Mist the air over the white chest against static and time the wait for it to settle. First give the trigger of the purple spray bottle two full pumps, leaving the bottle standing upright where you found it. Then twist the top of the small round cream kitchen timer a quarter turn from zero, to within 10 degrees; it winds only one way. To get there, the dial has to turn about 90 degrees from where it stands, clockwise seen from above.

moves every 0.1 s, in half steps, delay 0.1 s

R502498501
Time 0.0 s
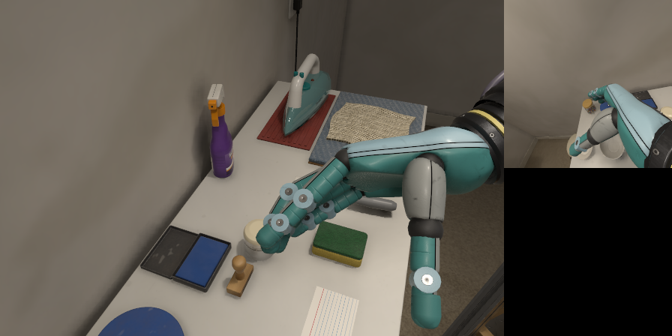C541 R515559289453549426416501554096t515488623i521606624m504606625r487607622l472604602e644492335

R499502519502504501500
R492508548503512499500
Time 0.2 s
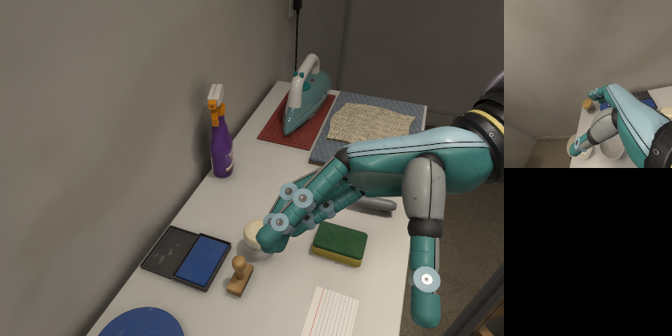C541 R515560290453549427416501555096t515488623i521606624m504606625r487607622l472604602e644492335

R487516580504520501500
R481522606507526500500
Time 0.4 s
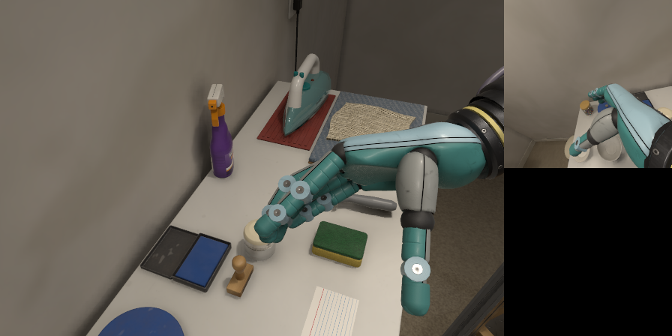C541 R514561295449550430419501559096t515488623i521606624m504606625r487607622l472604602e644492335

R478524621509528501500
R477526627512530501500
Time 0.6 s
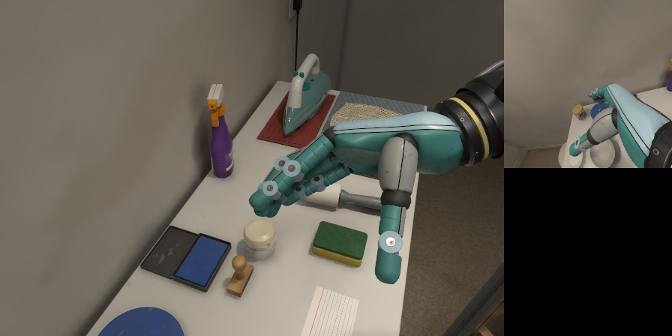C541 R512563305444551435424499565096t515488623i521606624m504606625r487607622l472604602e644492335

R477526630513532499500
R477526630513534499500
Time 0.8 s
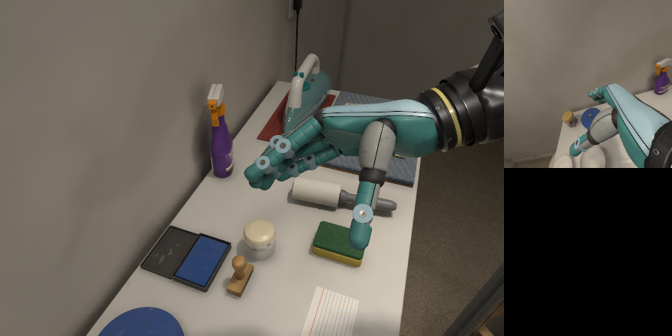C541 R510565313440553440428497569096t515488623i521606624m504606625r487607622l472604602e643492335

R477526630513534499500
R477528630514534497500
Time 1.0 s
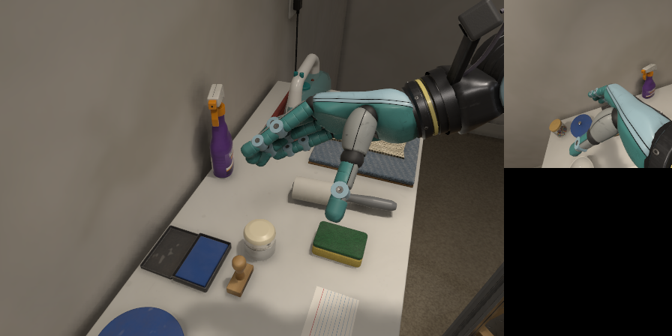C541 R507568327434556450437495577096t515488623i521606624m504606625r487607622l472604602e640492335

R479526631514536497500
R482526630514536497500
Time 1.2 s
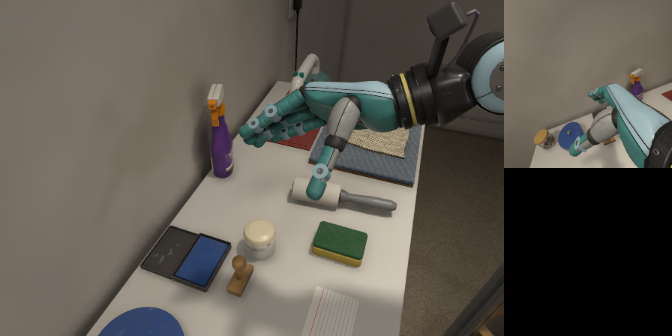C541 R505570338430558458444492583096t515488623i521606624m504606625r487607622l472604602e637492335

R483524631515536496500
R483524631515536496500
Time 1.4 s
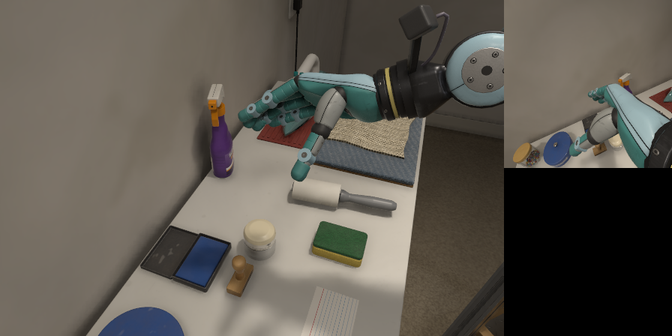C541 R504572346427559466451490586096t515488623i521606624m504606625r487607622l472604602e635492335

R484524630516536494500
R486522631514536493500
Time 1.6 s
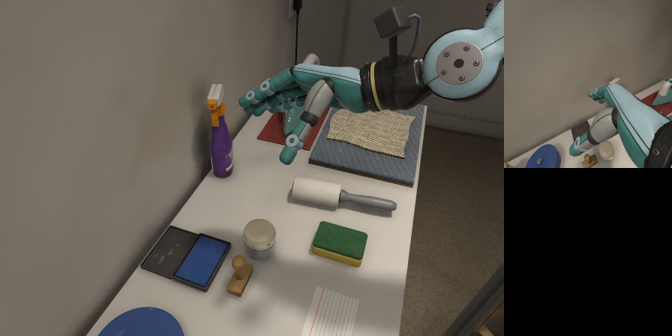C541 R502574360425562478462486591096t515488623i521606624m504606625r487607622l472604602e629492337

R489522630516536491500
R489522630516536491500
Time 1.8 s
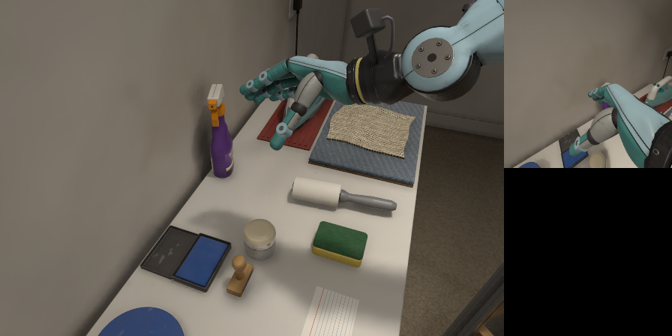C541 R501576368425564486468484593096t515488623i521606624m504606625r487607622l472604602e627493338

R489522630516536491500
R489520630517536490500
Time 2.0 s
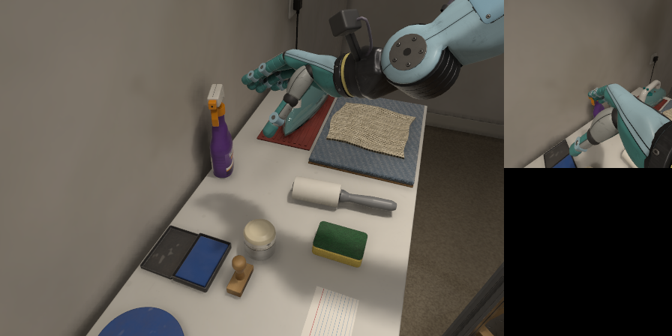C541 R500578382426567499480479596096t515488623i521606624m504606625r487607622l472604602e620494340

R488522627515536488500
R485522622513536487500
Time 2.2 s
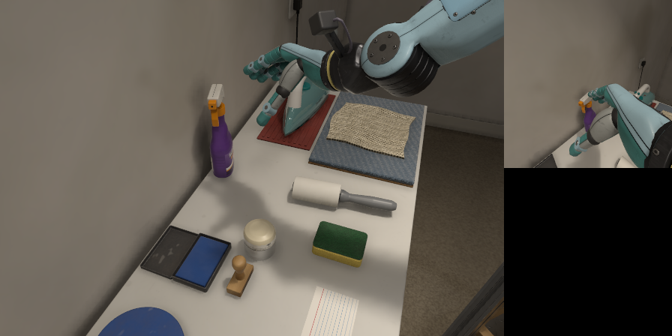C541 R499580394429569509489476596096t515488623i521606624m504606625r487607622l472604602e614496342

R483524614512532489500
R481526603511528491500e428530528
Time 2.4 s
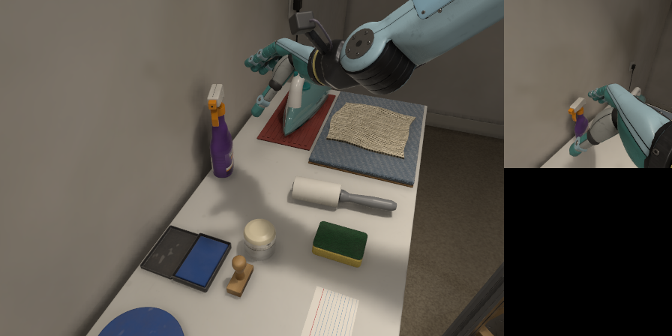C541 R498582402431571516495473596096t515488623i521606624m504606625r487607622l472604602e611497343

R480528586507522493500
R476532568
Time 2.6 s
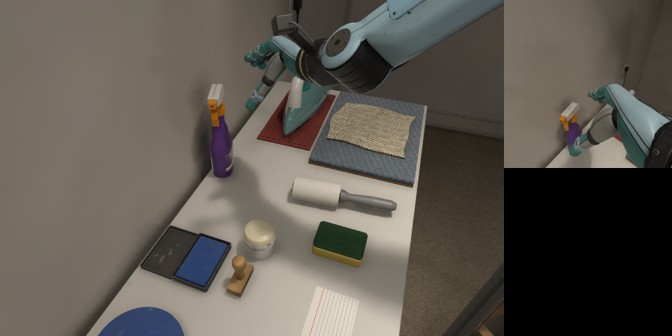C541 R497584410435572523502471596096t515488623i521606624m504606625r487607622l472604602e605499345

R478528543
R487518523
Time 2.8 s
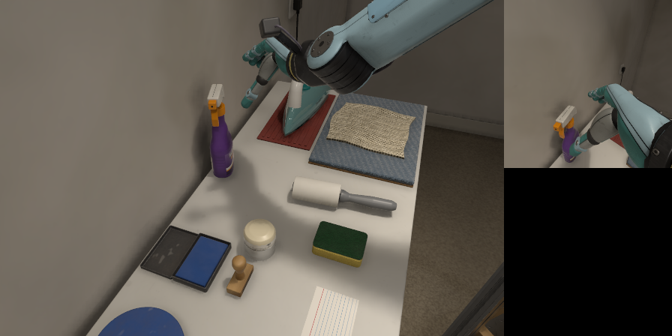C541 R494588417437573526505470595096t515488623i521606624m504606625r487607622l472604602e598503348

R494506508502500501500
hold
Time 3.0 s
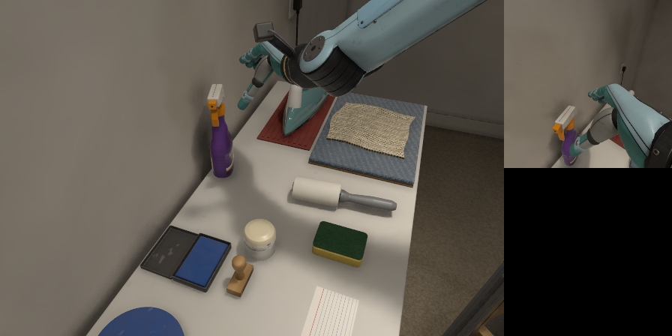C541 R493589418437573527505470595096t515488623i521606624m504606625r487607622l472604602e596503348

R503498499
hold
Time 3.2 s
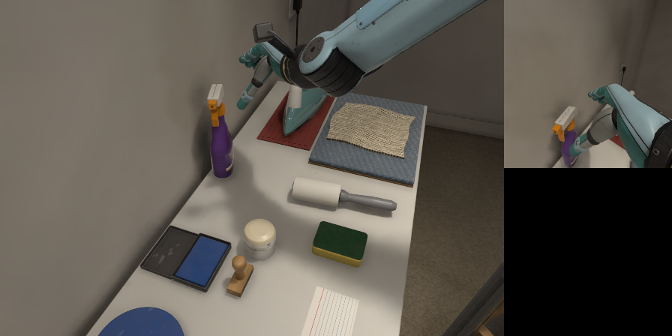C541 R493589418437573527505469595096t515488623i521606624m504606625r487607622l472604602e596504349

R500502500
R483518508
R465538515
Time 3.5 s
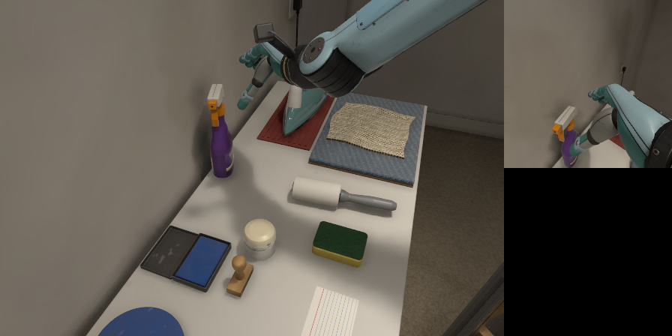C541 R493589418437573527505469595096t515488623i521606624m504606625r487607622l472604602e596504349

R454554522
R449558521
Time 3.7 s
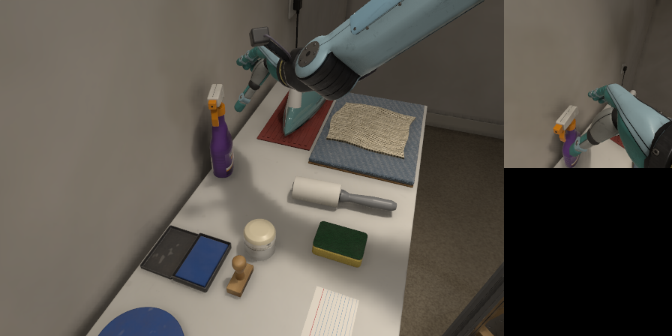C541 R490593420437573527505469595096t515488623i521606624m504606625r487607622l472604602e590507351

R452556521
R456552518
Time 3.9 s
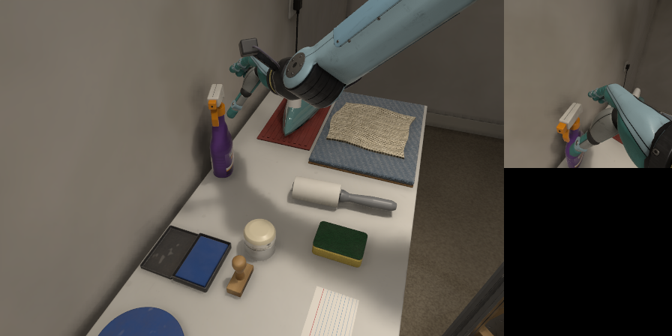C541 R487597421437573527505469595096t515488623i521606624m504606625r487607622l472604602e587509352

R463544516
R471534511
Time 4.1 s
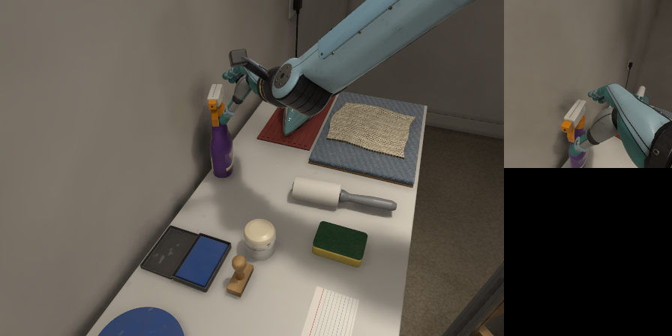C541 R482602423437573527505469595096t515488623i521606624m504606625r487607622l472604602e582513353

R481520506
hold
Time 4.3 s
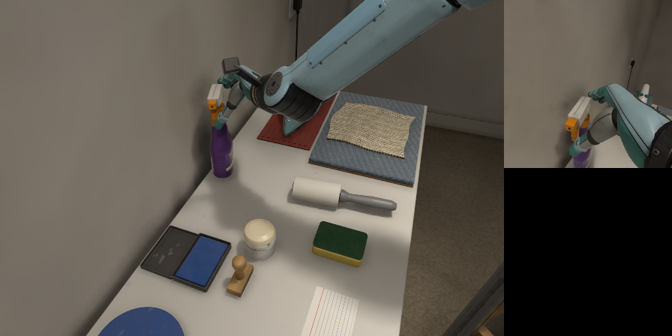C541 R480605424437573527505469595096t515488623i521606624m504606625r487607622l472604602e579516354

hold
hold
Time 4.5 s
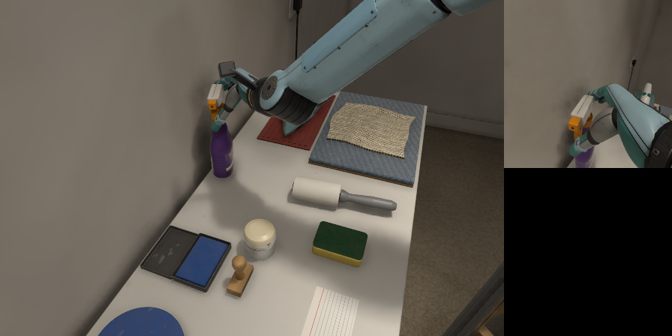C541 R478606425437573527505469595096t515488623i521606624m504606625r487607622l472604602e577517355

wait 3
R504496498
hold
R504494498
R504496498
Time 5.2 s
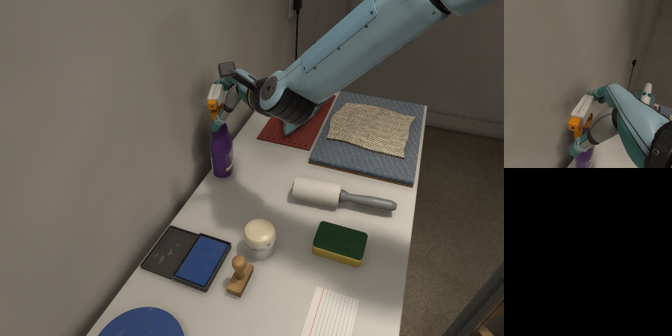C541 R478606425437573527505469595096t515488623i521606624m504606625r487607622l472604602e577517355

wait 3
Rt500503501i500496501m500496500r500496500l500497501
Rt500507501i500493501m500493500r500493500l500495503
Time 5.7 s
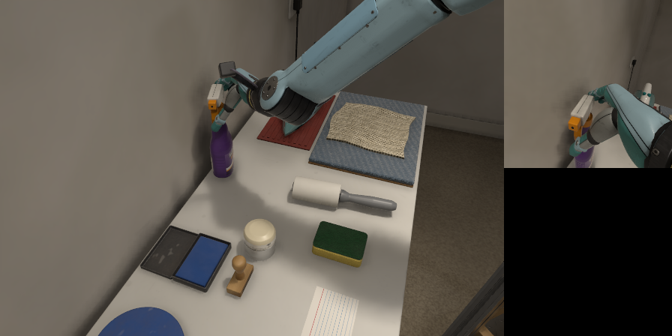C541 R478606424437573527505469595096t515488623i521606624m504606625r487607622l472604602e578517355

R503496499503500499500t500510501i500491501m500490500r500490500l500493504
Rt500511500i500500501m500490500r500490500
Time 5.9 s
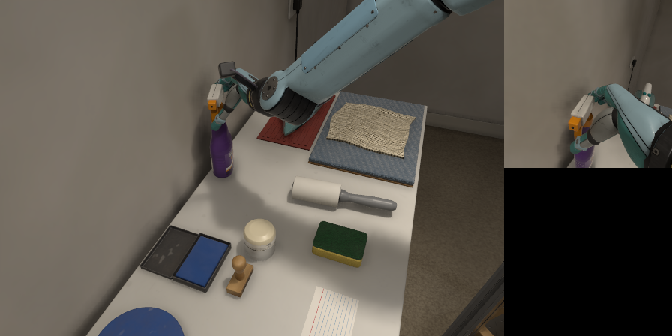C541 R478606424437573527505469595092t515493624i521600625m504601625r488601622l472601604e578517355

Rt500510500m500489500r500490500l501494503
Rt500502500i500499500m500499500r500496500
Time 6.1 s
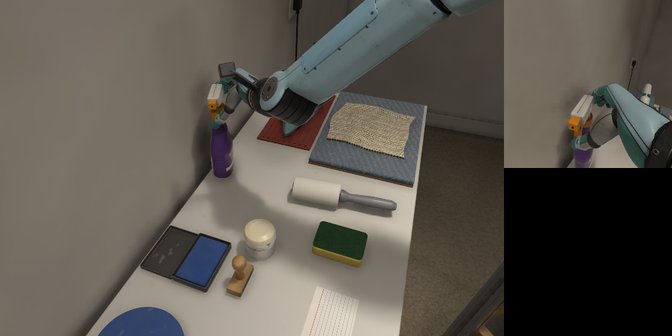C541 R478606424437573528505468595086t515498624i521601625m504596625r488593622l472596607e577517355

R503498502503500499500t500513502i500489501m500497500
R503498502504500501500t500527501i499483502m500493500
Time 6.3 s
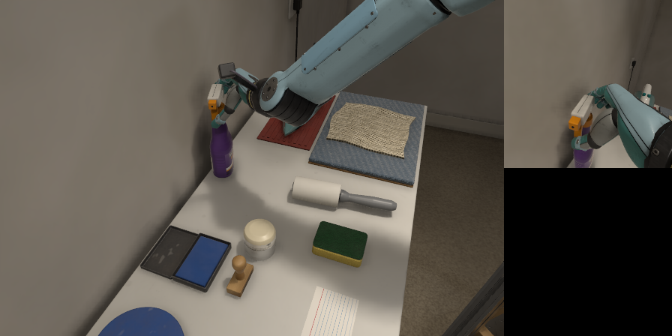C541 R478606424437573528505468595085t515497624i521599626m504596625r488591622l473593608e577517355

R503498502504500501500t501537499i499483502m500490500
R502498501504500501500i499483501m500490500
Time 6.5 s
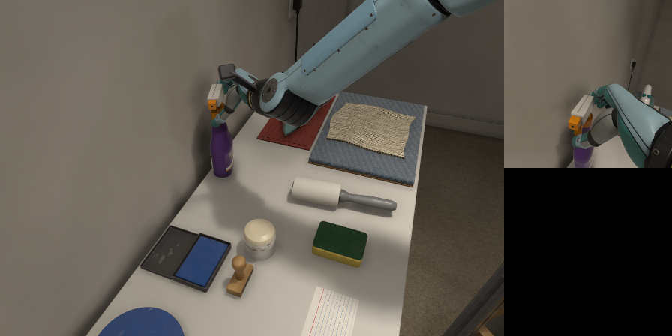C541 R478606425437572529505467594077t514503625i521595626m504595625r488592622l473593608e577517355

R503496499504500501500t504529497i499481500m500489499r500499500l500499500
Ri499481500m500489499
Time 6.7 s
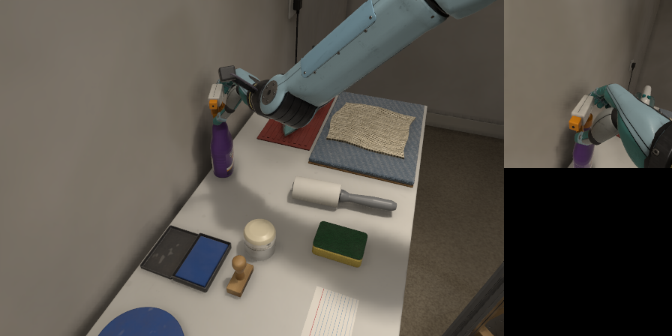C541 R478606425437572530505465594071t513508626i521594626m504593625r488592622l473593608e577517355

R503496499
Ri500483501
